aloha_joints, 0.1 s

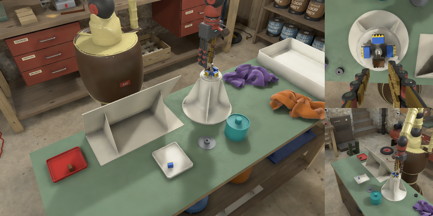R joints -30 13 27 90 0 50 -156, 527 285 1038, 0 0 -100, 11 -99 0, 35. Torso joints 257. Camera 1241 -362 1637, -63 36 -68, 51 86 -2
[-0.520, 0.223, 0.468, 1.578, -0.002, 0.869, -2.728, 0.26, 0.257]

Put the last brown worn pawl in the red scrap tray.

[-0.520, 0.233, 0.479, 1.581, -0.002, 0.844, -2.728, 0.26, 0.257]
